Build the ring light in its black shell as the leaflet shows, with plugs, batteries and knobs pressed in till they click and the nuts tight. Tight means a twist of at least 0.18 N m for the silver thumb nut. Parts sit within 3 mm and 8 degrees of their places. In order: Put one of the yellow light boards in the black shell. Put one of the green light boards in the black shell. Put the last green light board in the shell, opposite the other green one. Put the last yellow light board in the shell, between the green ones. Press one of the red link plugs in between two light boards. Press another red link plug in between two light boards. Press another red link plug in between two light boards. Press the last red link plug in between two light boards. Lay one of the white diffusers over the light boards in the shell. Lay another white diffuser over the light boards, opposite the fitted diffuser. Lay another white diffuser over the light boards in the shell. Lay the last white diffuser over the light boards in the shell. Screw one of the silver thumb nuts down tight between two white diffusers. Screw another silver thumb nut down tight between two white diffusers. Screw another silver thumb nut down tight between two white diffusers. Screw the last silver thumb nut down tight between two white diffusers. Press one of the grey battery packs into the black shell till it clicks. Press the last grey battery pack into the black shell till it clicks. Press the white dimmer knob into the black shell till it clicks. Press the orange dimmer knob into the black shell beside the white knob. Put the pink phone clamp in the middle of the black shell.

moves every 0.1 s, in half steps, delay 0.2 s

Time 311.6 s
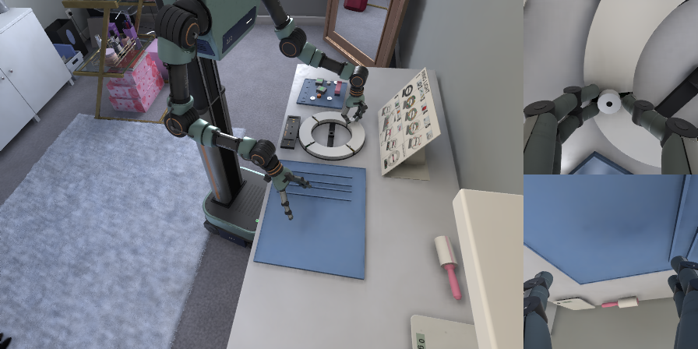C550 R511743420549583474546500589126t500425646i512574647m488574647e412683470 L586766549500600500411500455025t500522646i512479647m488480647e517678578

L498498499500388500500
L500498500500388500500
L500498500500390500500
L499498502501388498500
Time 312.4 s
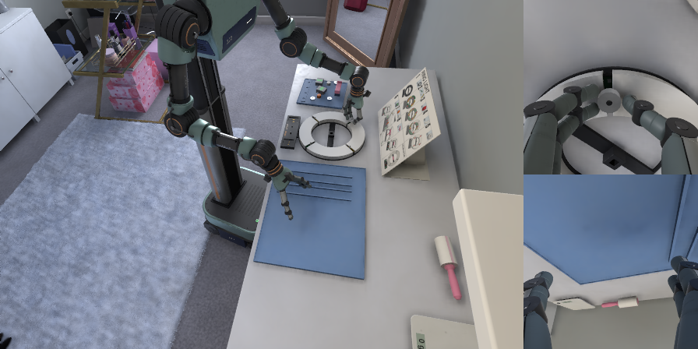C550 R511743420549583474546500589126t500425646i512574647m488574647e412683470 L586766549500600500561500421025t500522646i512479647m488480647e517678577

L499498502500476500500
hold
L497498501
Lt500495500i500504500m500504500
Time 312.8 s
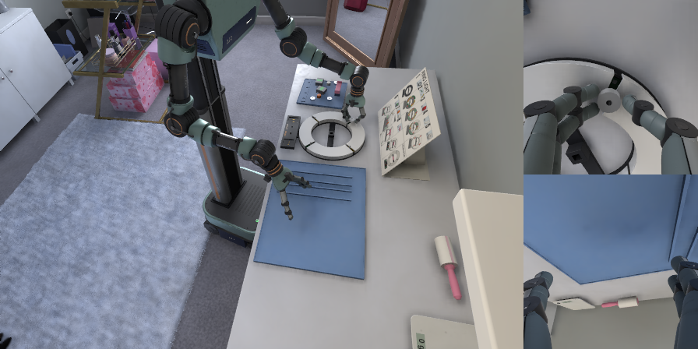C550 R511743420549583474546500589126t500425646i512574647m488574647e412683470 L586766549500600500582500442025t500522646i512479647m488480647e517678578

Lt500494500i500505500m500505500
Lt500494500i500505500m500505500
Lt500499499i500501500m500505500
L500498500500504500500t500497499i500502500m500501500
L498498499500522500500t500492497i500505498m500504498
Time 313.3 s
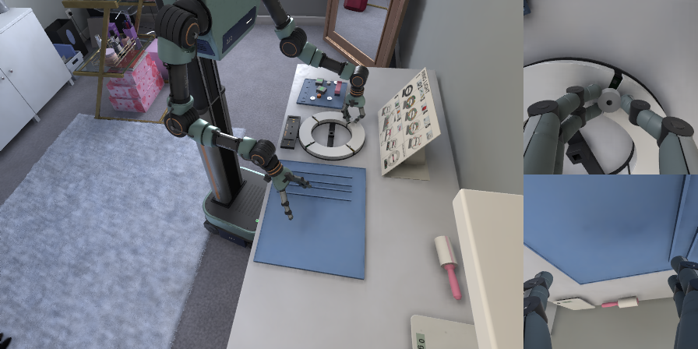C550 R511743420549583474546500589126t500425646i512574647m488574647e412683470 L586766549500600500581500442018t500518646i512482647m488484647e517678578

L498498499500546500500t500487495i500509497m500507497
L497498501500578500500t500485494i500512496m500510496
L497498501500604500500
L497498501500614500500
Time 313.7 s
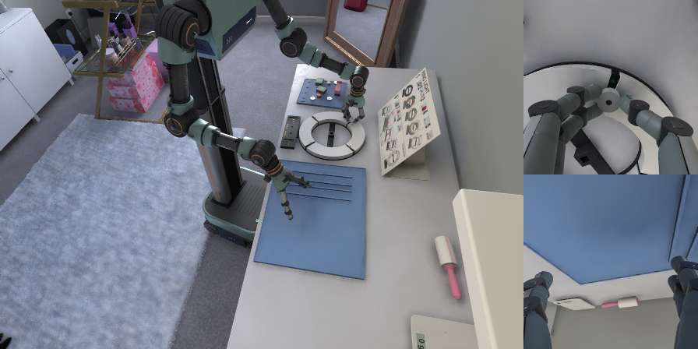C550 R511743420549583474546500589126t500425646i512574647m488574647e412683470 L586766549500600500571500429016t500517646i512483647m488485646e517678577

L497496501500614500500
L497496501500616500500
L499498502500618500500
L499498502500616500500
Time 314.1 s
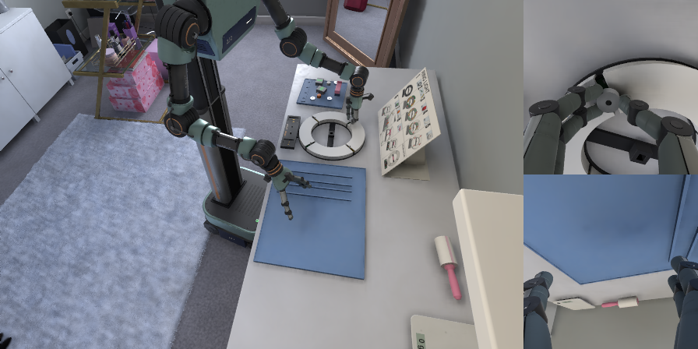C550 R511743420549583474546500589126t500425646i512574647m488574647e412683470 L586766549500600500487500401015t500516645i512483647m488485646e517678577

L499496502498618499500
L499496502498616499500
L499496502500616500500
L500496500500616500500
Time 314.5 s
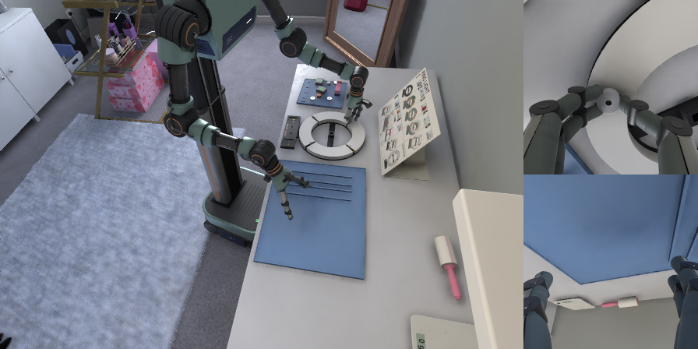C550 R511743420549583474546500589126t500425646i512574647m488574647e412683470 L585766549500600500415500447015t500516645i512484647m488485646e517678578

L500496500500618500500
L500496500500616500500
L500496500500616500500
L500496500500616500500
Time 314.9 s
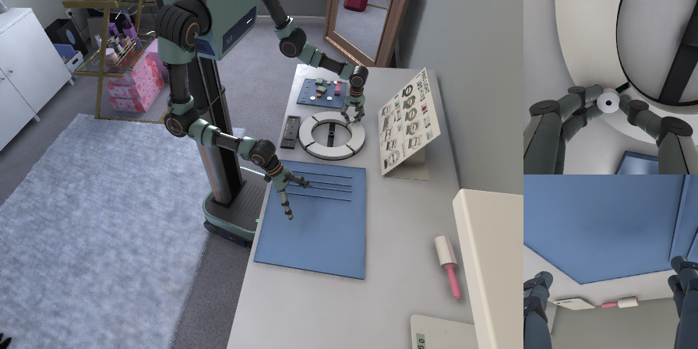C550 R511743420549583474546500589126t500425646i512574647m488574647e412683470 L585766550500600500405500530015t500516645i512484647m488485646e517678578

L501496498500618500500
L499496497500616500500
L499496497500618500500
L499496497500616500500
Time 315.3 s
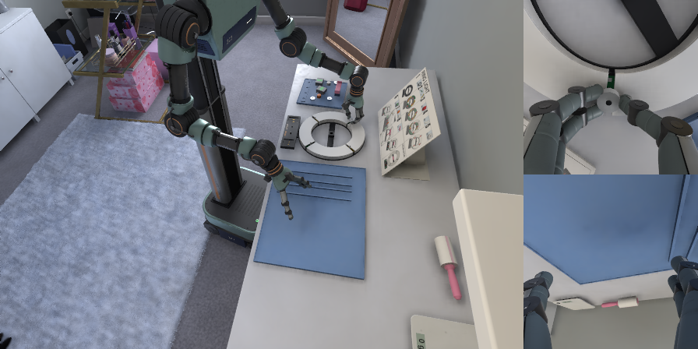C550 R511743420549583474546500589126t500425646i512574647m488574647e412683470 L586766550500600501461499592015t500516645i512484647m488485646e517678578

L499496497499616502500
L496496498499616502500
L496496498500616500500
L496496498500616500500
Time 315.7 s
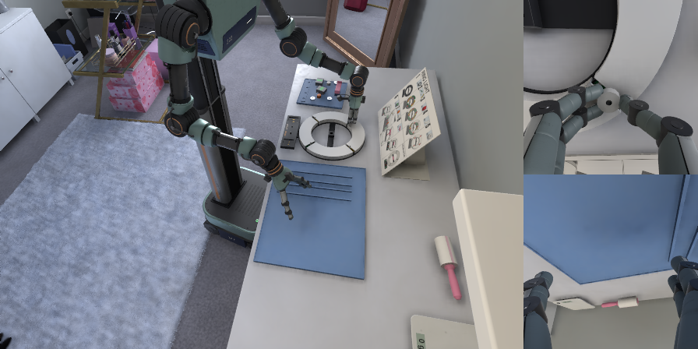C550 R511743420549583474546500589126t500425646i512574647m488574647e412683470 L586766550500600500546500589014t500516646i512484647m488485646e518678578

L496496498500616500500
L496496498500618500500
L496496498500608500500
L496496500500566500500
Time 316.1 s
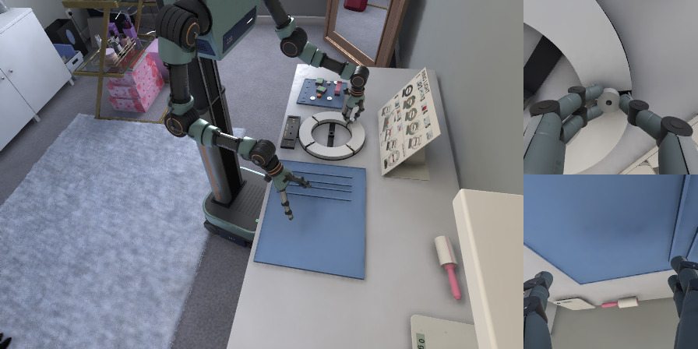C550 R511743420549583474546500589126t500425646i512574647m488574647e412683470 L586766550500600500598500522014t500516646i512484647m488485646e517678578

L496496500500526500500
hold
hold
L497496501500494500500t500490496i500508497m500507497
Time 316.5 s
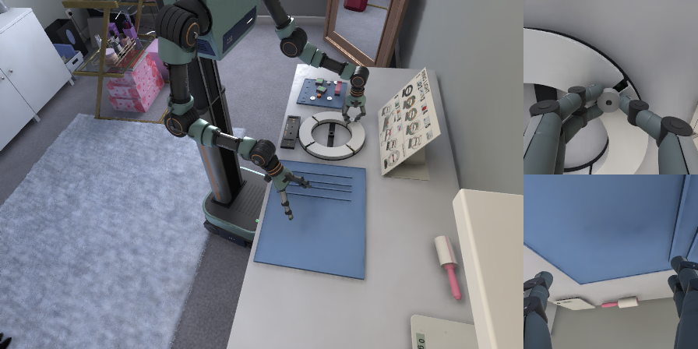C550 R511743420549583474546500589126t500425646i512574647m488574647e412683470 L586766549500600500598500481014t500516646i512484647m488485646e517678577

L497496501500482500500t500497499i500503499m500502499
L496496503500444500500t500501500i500499500m500499500
L496496503500408500500t500502500i500498500m500498500
L497496501500392500500t500503500i500496500m500497500
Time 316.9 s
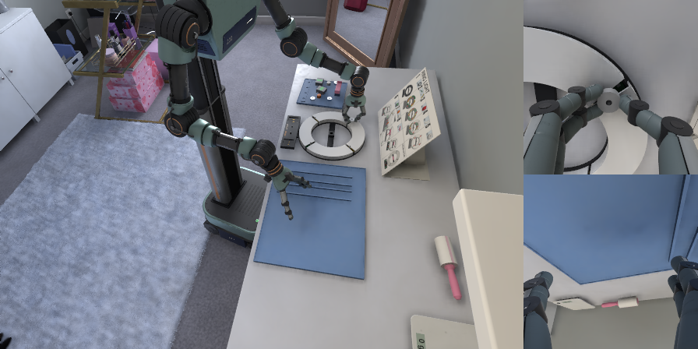C550 R511743420549583474546500589126t500425646i512574647m488574647e412683470 L586766549500600500599500486015t500517646i512484647m488485646e518678577

L497498501500386500500i500496500m500496500
L496498503500384500500t500501499i500498500m500497500
L496498503500384500500t500501499i500499500
L499498502500384500500
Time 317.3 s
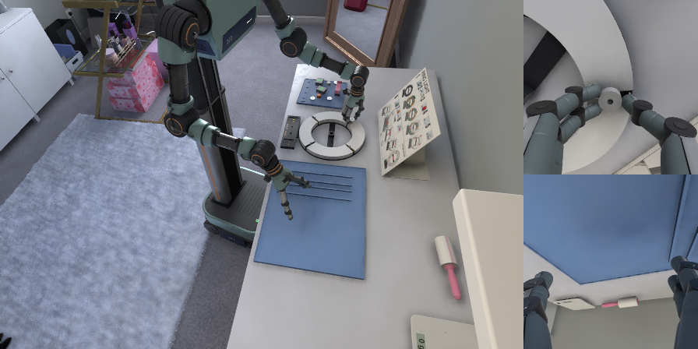C550 R511743420549583474546500589126t500425646i512574647m488574647e412683470 L586766550500600500575500566023t500521646i512480647m488481646e517678578

L499498502500386500500
L497498501500388500500
L497498501500384500500
L497498501501386498500
